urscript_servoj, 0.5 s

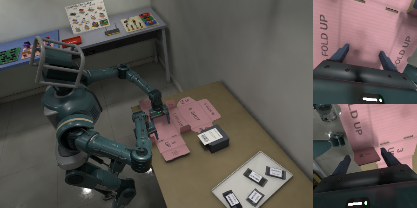R joints 82 43 -99 125 70 -80 -8, 361 -134 46, 11 1 -99, 99 5 11, 90. L joints 76 16 -92 83 81 -71 -21, 472 -12 16, 1 -20 -98, -100 -4 0, 89. Torso joints 366. Base. Camera 274 -1013 1113, 14 73 -67, 95 -29 -12
servoj([1.4246, 0.7562, -1.7362, 2.1822, 1.2223, -1.3983, -0.1453]) # right
rq_move(47) # right
servoj([1.3194, 0.2876, -1.6128, 1.4532, 1.4189, -1.2423, -0.3655]) # left
rq_move(48) # left
set_torso([0.366])
set_base([0.000, 0.000, 0.0000])

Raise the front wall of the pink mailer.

servoj([1.4418, 0.7413, -1.7149, 2.1242, 1.2631, -1.4023, -0.1956]) # right
servoj([1.3033, 0.2812, -1.6200, 1.4319, 1.4208, -1.2337, -0.3802]) # left
rq_move(47) # left
